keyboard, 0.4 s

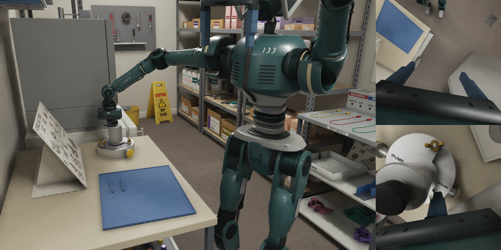R -387 511 1469, -1 100 0, -100 -1 1, 0. L 84 30 694, 0 100 0, 71 0 -71, 110. Base. Camera 594, 0 31 95, 100 0 0

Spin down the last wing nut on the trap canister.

R> d17 f1 w36
